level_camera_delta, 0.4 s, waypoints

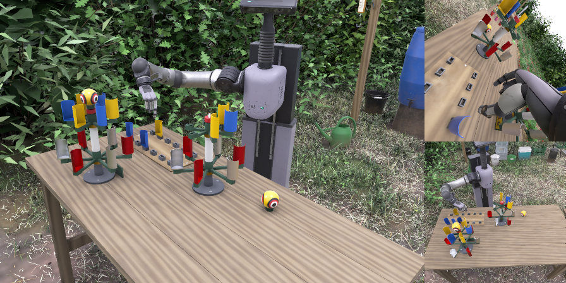R -241 493 1382, 1 100 0, 41 0 -91, 36, tips 13 6 104, 13 72 105, 6 37 62, -8 34 56. Base. Camera 686, 1 41 91, 100 -2 0

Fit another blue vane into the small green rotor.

R451571532500465501499t500500500i500499500m500500500r500500500 B500500500
